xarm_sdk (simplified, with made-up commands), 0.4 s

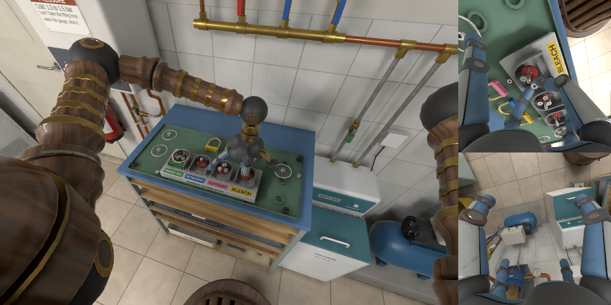R 516 -706 259, 0 0 -100, 84 54 0, 195, tips 0 -110 179, 109 0 179, 0 109 179, -109 0 179. L 560 115 94, -1 5 -100, -95 -32 0, 11, tips 0 15 178, 130 0 170, 0 -16 179, -130 0 170. Base. Camera 112 24 709, 63 21 -75, 32 -95 0
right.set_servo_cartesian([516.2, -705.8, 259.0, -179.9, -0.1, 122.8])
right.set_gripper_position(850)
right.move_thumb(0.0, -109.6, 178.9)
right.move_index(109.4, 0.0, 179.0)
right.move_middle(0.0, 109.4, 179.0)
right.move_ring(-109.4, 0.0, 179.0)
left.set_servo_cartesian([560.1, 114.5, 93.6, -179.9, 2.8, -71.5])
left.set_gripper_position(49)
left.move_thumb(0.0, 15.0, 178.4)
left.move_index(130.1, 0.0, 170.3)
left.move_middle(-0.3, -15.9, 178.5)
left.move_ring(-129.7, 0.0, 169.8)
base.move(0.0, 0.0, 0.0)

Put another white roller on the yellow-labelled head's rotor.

right.set_servo_cartesian([516.4, -705.9, 258.8, -179.9, 0.0, 122.8])
left.set_servo_cartesian([560.1, 114.1, 76.4, -180.0, 2.4, -71.5])
left.set_gripper_position(0)
left.move_thumb(0.0, 11.8, 176.8)
left.move_index(135.9, 0.0, 165.6)
left.move_middle(-0.2, -12.0, 175.7)
left.move_ring(-129.3, 0.0, 170.1)
base.move(-0.1, 0.2, 0.0)
